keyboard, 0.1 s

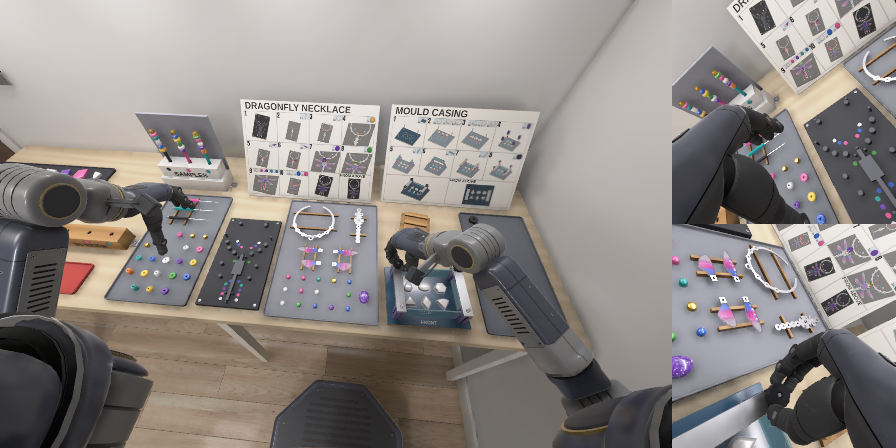R 158 581 321, 0 100 0, -56 0 83, 17, tips 13 31 124, 24 62 125, 7 63 125, -10 43 56, -22 42 51. L -333 435 328, 0 100 0, -9 0 -100, 96, tips 15 12 123, 21 -106 124, 4 -106 125, -13 -107 122, -28 -104 102. Base. Camera 665, 0 80 61, 100 0 0

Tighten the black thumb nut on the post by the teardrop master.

R> e8 x15
